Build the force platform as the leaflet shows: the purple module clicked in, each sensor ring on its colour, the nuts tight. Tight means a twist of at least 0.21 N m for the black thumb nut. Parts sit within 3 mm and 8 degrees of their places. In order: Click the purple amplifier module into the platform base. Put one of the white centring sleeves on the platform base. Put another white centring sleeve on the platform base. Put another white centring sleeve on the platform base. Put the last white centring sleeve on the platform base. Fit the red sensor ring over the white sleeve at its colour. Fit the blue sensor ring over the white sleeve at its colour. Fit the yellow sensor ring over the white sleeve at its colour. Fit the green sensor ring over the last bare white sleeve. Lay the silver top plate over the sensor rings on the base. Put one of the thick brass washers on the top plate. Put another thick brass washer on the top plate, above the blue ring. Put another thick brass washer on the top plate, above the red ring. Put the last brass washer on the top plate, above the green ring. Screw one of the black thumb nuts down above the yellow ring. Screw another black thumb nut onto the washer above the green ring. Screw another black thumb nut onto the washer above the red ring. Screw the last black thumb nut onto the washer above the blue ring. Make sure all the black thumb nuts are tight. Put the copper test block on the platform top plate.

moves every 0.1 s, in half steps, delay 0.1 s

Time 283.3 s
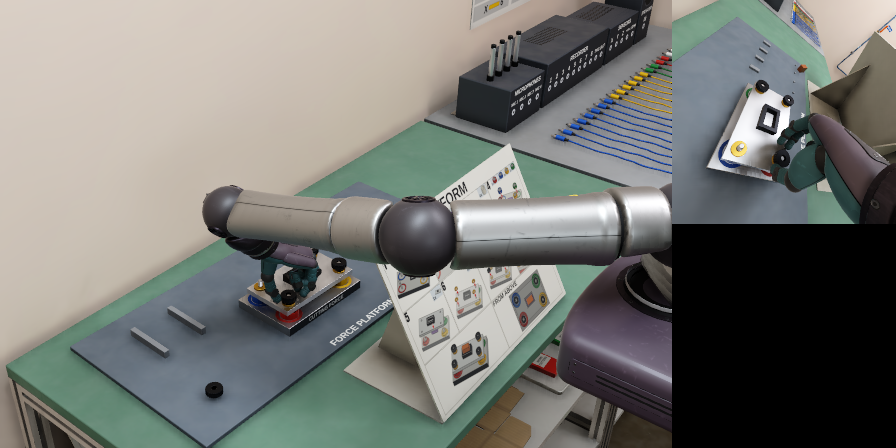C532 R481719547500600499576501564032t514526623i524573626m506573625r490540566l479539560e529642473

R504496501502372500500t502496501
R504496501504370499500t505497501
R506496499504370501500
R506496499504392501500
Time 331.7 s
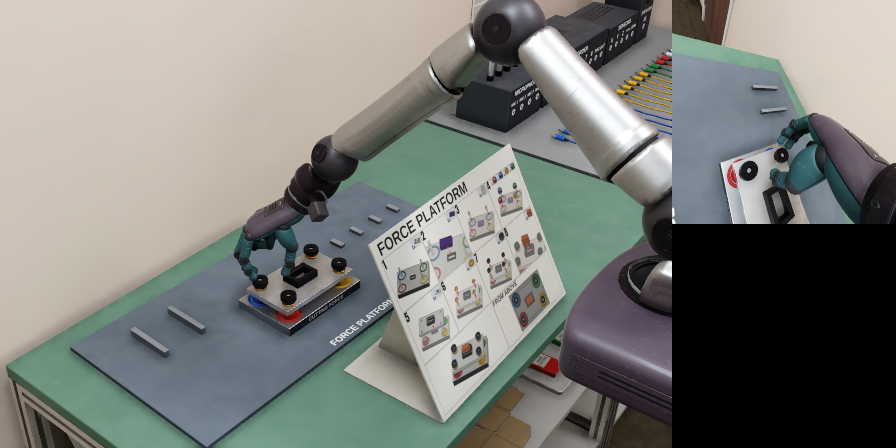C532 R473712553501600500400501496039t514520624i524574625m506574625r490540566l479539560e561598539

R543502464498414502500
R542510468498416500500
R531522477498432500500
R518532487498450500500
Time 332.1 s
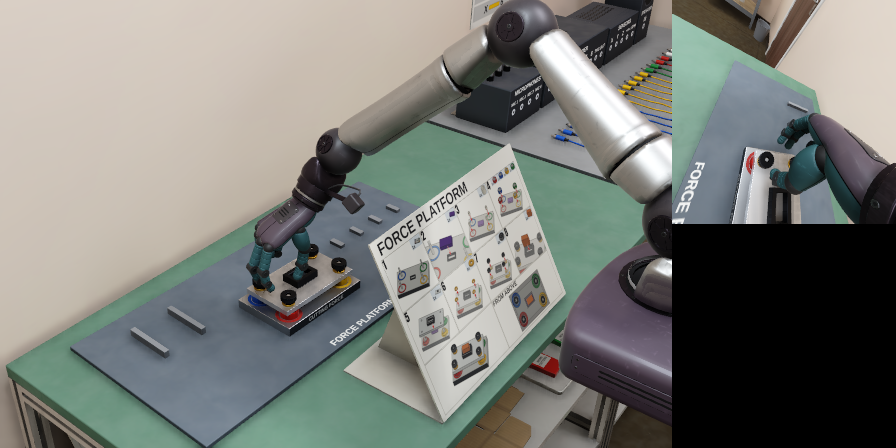C532 R480712547500600500415500447039t514520624i524574625m506574625r490540566l478539560e567603548

R509538495
R506536497500486500500
R504524497
hold
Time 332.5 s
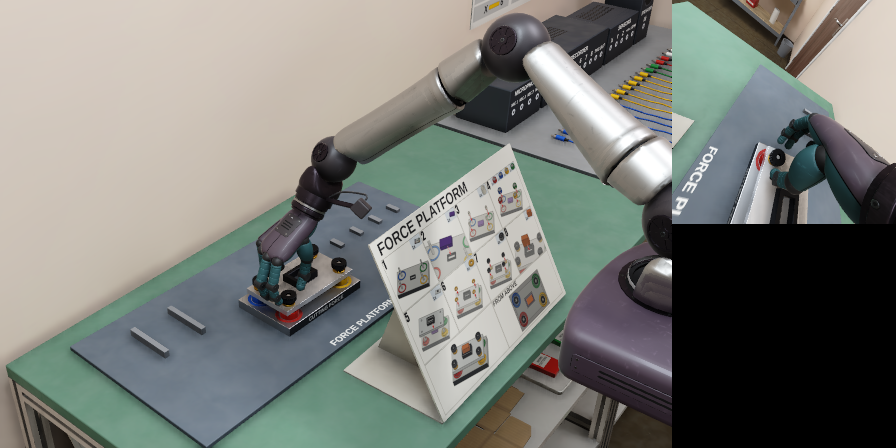C532 R481717546500600500425500434039t514520624i524574625m506574625r490540566l478539560e567610551

R502504500
hold
R502500500
hold
hold
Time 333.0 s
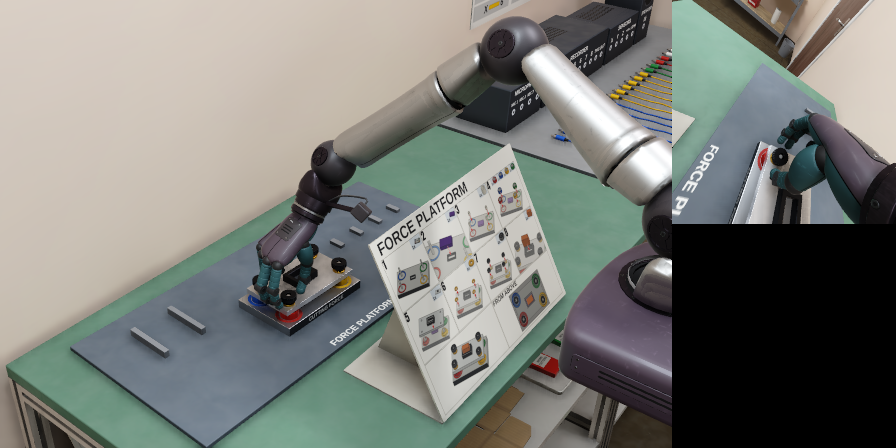C532 R481719546500600500425500434039t514520624i524574625m506574625r490540566l478539560e566611552

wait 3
R500500498
hold
hold
R502498500
hold
hold
Rt501505500i500496500m500495500
R504498499
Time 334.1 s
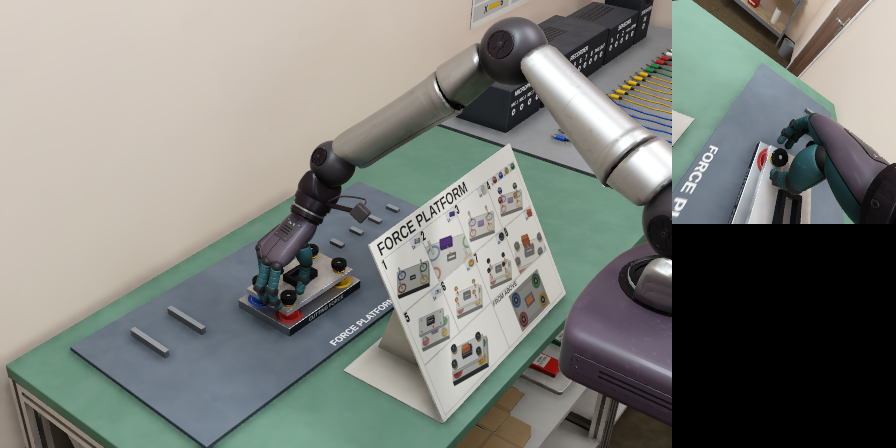C532 R481719546500600500425500434039t514520624i524574625m506574625r490540566l478539560e566611552

Ri500496500m500495500
Rt500503500i500496500m500495500
Rt500503500i500496500m500495500
Rt500503500i500496500m500495500
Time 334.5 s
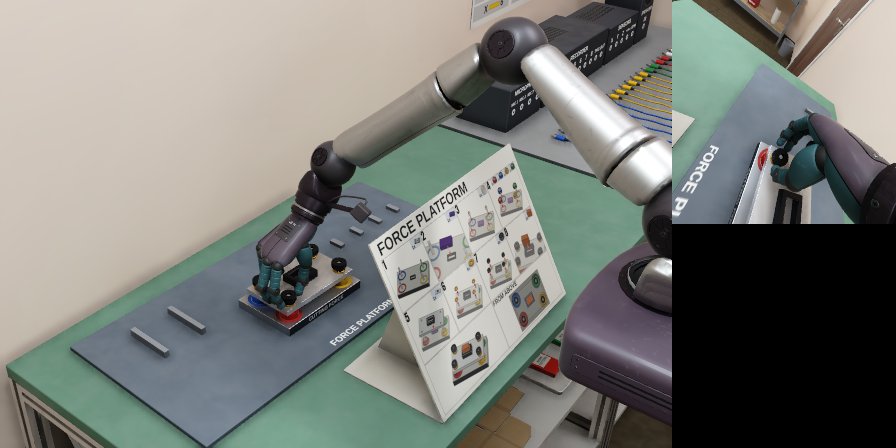C532 R481719546500600500425500434029t515525624i524569625m506568625r490540566l478539560e566611552

Rt500504500i500496500m500495500
R502498500t500499500i500496500m500497500
Ri500496500m500500499
Ri500495500m500500499
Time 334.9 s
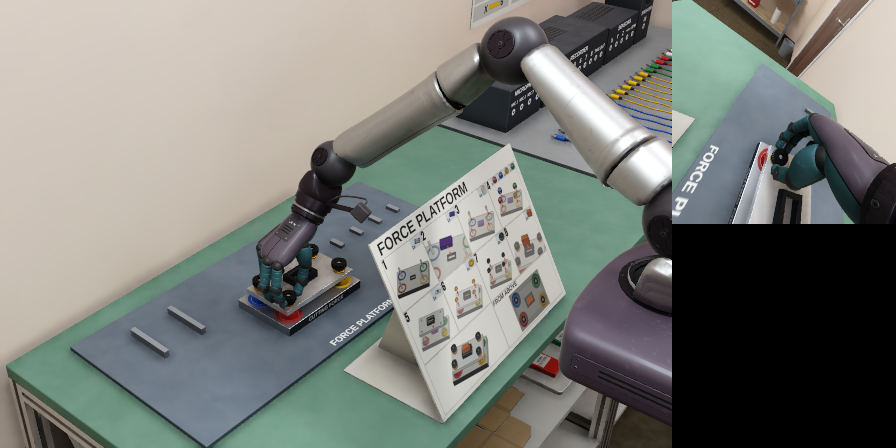C532 R481719546500600500425500434023t515526624i524564625m506564626r490540566l478539560e566611552

Rt500508498i499498499m500495498r500500499
Rt501519496i498493498m500490497r500500497l501501498
Rt502523494i498491497m499488496
Rt502521494i498490497r500500497l501500497
R502498500r500500497l500500497
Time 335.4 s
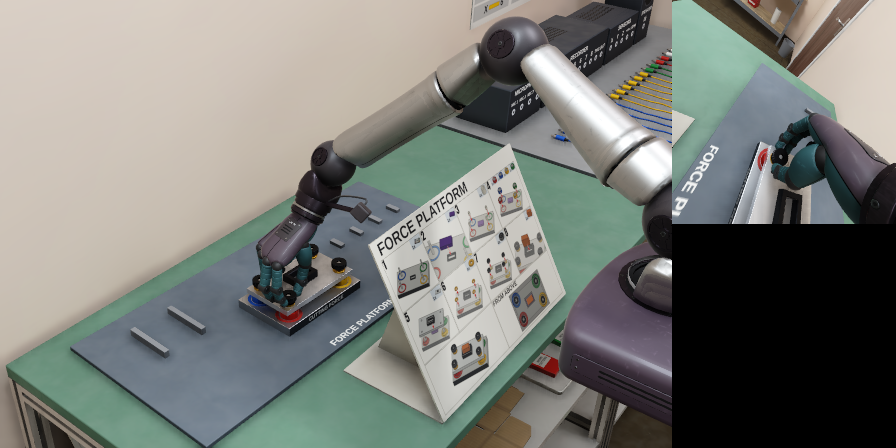C532 R481719546500600500425500434020t515528624i524562625m506562625r490540564l479540558e566611552

hold
Rm500489495r500500497l500500498
Rr500500497l501501498
hold
Rt501520494r499501497l500501498
